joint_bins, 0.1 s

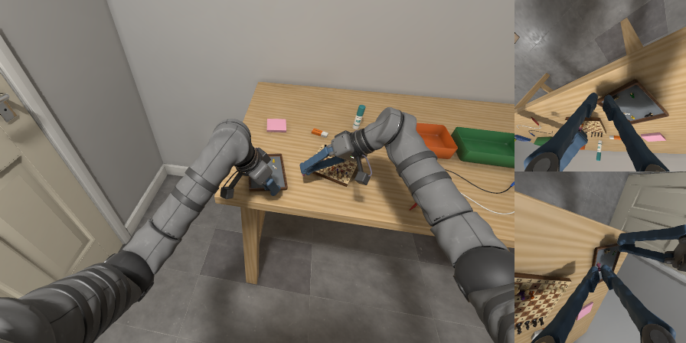R joints 53 13 -38 63 -133 94 148, 662 -5 87, 6 70 -72, -52 63 57, 4. L joints 31 12 -25 98 71 -115 32, 601 85 51, 33 -33 -88, 64 77 -5, 12. Camera 99 18 628, 68 15 -71, 21 -98 0

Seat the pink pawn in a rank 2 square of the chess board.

131 128 124 127 119 124 133 9 129 121 133 124 128 115 172 25
